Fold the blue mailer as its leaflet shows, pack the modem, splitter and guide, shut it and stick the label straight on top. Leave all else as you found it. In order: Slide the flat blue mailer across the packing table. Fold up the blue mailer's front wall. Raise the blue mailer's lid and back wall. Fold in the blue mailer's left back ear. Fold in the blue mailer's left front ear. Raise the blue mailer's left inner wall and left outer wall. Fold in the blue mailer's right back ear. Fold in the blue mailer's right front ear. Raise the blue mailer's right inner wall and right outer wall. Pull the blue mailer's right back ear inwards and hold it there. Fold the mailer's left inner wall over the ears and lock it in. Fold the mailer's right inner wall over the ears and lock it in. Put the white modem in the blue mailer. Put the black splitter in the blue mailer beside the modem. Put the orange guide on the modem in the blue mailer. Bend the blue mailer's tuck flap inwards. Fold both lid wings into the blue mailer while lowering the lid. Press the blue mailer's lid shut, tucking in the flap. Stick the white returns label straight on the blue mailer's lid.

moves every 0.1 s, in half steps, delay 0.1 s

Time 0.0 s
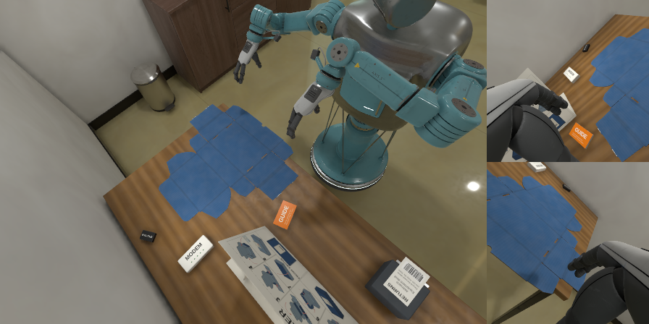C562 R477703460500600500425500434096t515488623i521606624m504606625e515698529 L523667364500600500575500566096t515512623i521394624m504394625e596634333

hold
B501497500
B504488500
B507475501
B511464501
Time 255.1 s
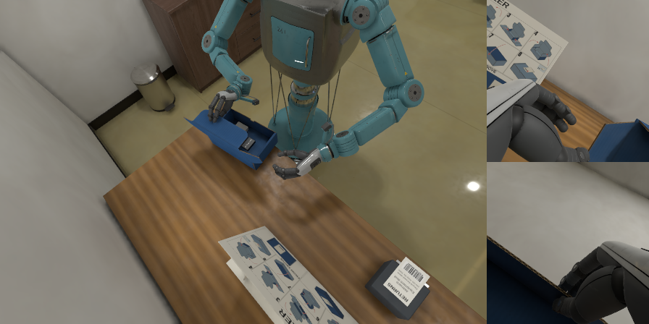C562 R447684388454530416482405477002t515538624i521554625m504555626e438690498 L502697346410526534534498594034t515478624i521429625m504428625e611687398

R493488550502496485500t500495500i500505500m500506500 L494500500
R480492547504492476500t500489500i500513499m500512499e468486550 L494500500
R469496544504488470500t500486500i500518498m500516499e462476556 L494500500
R462496542503486466500i499516498m500510500 L494500502
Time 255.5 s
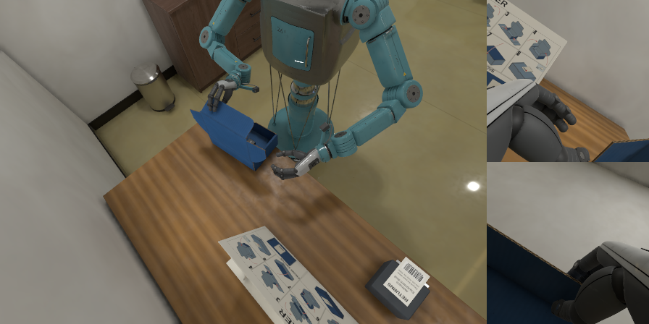C562 R447682398460536416473407474014t515533624i522561626m504562625e433690507 L501697346410526534534498594034t515478624i521429625m504428625e609687398

R459498540504484464500i499506500m500504500 L496500501500498500500e502492493
R459500540504486464500i500499501 L496500499
R459500538504486464500 L496502499
R461500538503486464500i500497500 L494502500
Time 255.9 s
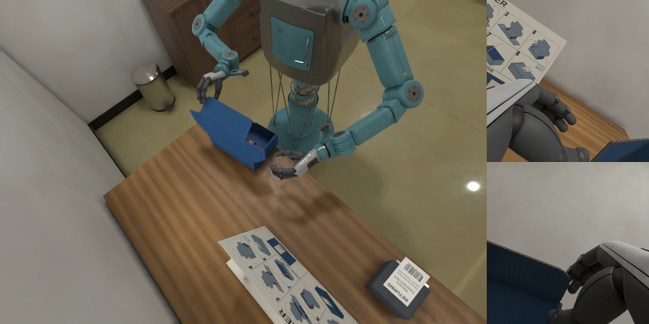C562 R439682406480546414453418467036t515523624i521574625m504572625e426683521 L500697346409526533534498594034t515478624i521429625m504428625e609686397

R460502536503486464500i500498500 L494500500
R459504530505486465500e478452554 L494500500
R459506524505484465500e482452547 L494500502
R459508517504484464500e488462539 L494500502
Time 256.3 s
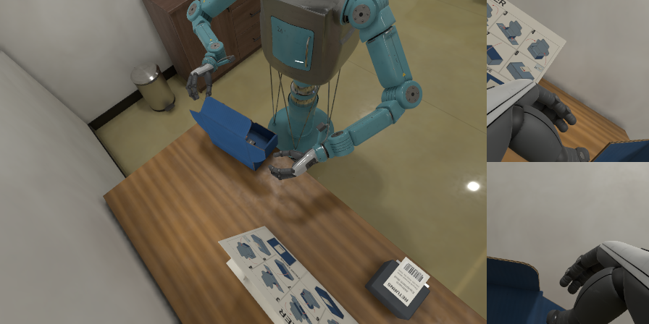C562 R431682414502551414437434459035t515522624i521571625m504572625e421674534 L499697346409526533534498594034t515478624i521429625m504428625e608686397

R458512512504486464500e491470529 L496500499
R458514507503486466500e493476519 L496502499
R460516505503486466500 L496500499
R459516503504486464500 L494500500
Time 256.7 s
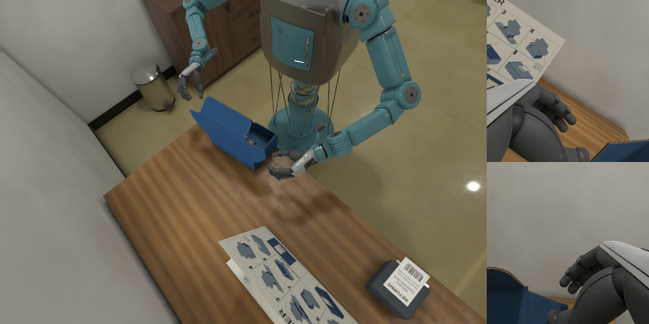C562 R423685417525550417427453450034t515522624i521571625m504572625e419667540 L498697346409526533534498594034t515478624i521429625m504428625e608687396

R459514501504486464500 L494500500
R459516503505484465500 L494500500
R459516503505484465500 L496500499
R461516502504486464500 L496500499
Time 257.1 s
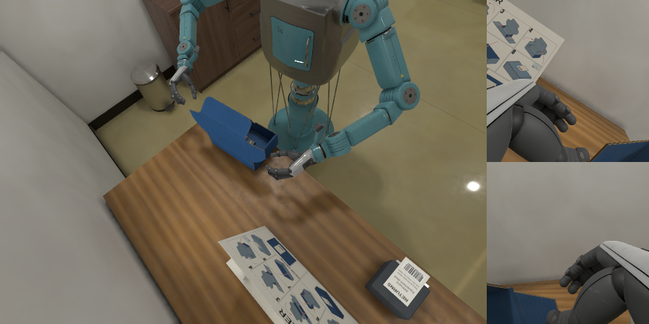C562 R416688418546542422424475441034t515522624i521571625m504572625e417663540 L496697346409526533534498594034t515478624i521429625m504428625e607687396

R461516502504486464500 L496502499
R466520497503486466500 L494502500
R485532477502490477500 L494500502
R507544457503494487500 L494500500
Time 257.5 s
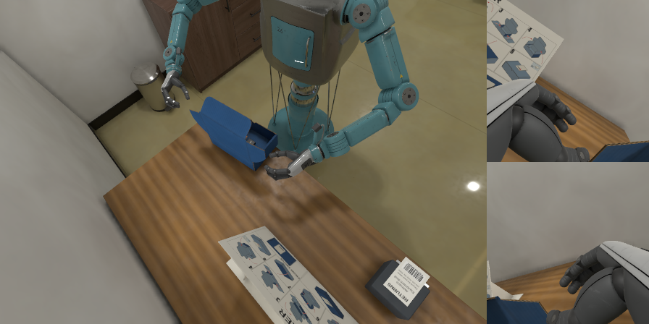C562 R408691418564530429427496432034t515522624i521571625m504572625e414659535 L495697346409526533534498594034t515478624i521429625m504428625e606687396

R513532465 L498500499
hold
hold
hold
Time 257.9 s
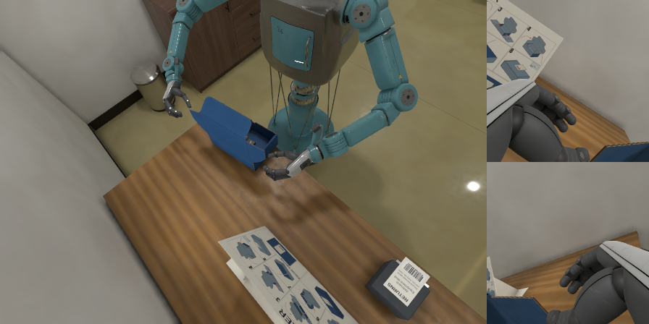C562 R409697412568526431428502430034t515522624i521571625m504572625e415663527 L495697346409526533534498594034t515478624i521429625m504428625e605687395

L500500500
Le510478485
R500500500 Le517456470
Le516448467
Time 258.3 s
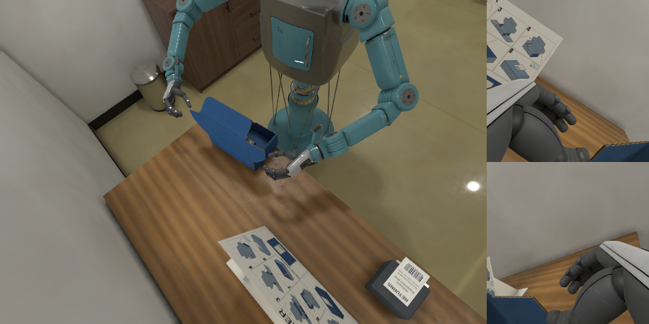C562 R409697412567527431428501430034t515522624i521571625m504572625e415663527 L494697346409526533534498594034t515478624i521429625m504428625e606686394

Le511454472
Le508460477
Le505468480
Le502476485
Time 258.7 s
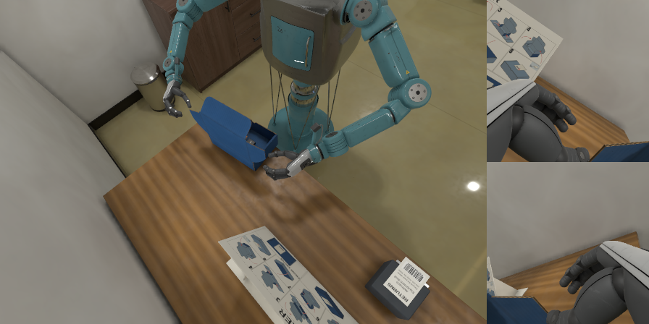C562 R409697412567527431428501430034t515522624i521571625m504572625e415663527 L494697346409526533534498594034t515478624i521429625m504428625e609676388

Le501482489
hold
Le499490496
hold
